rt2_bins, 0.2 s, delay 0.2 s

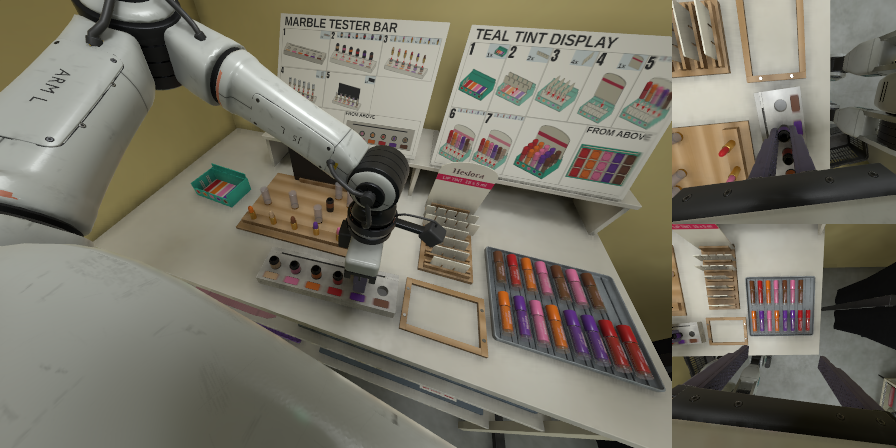R 420 -310 1131, 0 0 -100, 0 -100 0, 128. L 356 96 902, 0 0 -100, -97 -23 0, 21. Base. Head 28 49. Camera 139 36 1335, 57 31 -76, 47 -88 0

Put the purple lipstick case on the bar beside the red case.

0 128 128 128 128 128 128 0 128 128 127 128 128 128 188 128 128 128 128 128
